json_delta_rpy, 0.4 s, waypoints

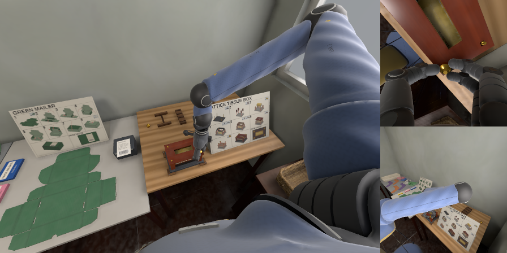R 496 -213 927, -1 0 -100, 77 -64 0, 15, tips 0 -19 158, 15 19 160, -15 18 160. Base. Head -19 48. Camera 131 -32 1590, 63 -22 -75, -33 -94 0

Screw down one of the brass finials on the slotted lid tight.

{"arm": {"position": {"x": 1.2, "y": 1.0, "z": 0.0}, "rotation": {"roll": 0.0, "pitch": -0.3, "yaw": -43.5}, "grip": 0.00, "thumb": {"thumb_x": 0.0, "thumb_y": 4.4, "thumb_z": -1.8}, "index": {"index_x": 0.0, "index_y": -4.8, "index_z": -2.0}, "middle": {"middle_x": 0.0, "middle_y": -3.2, "middle_z": -2.1}}, "base": {"forward": 0.0, "left": 0.1, "turn_left": 0.0}}
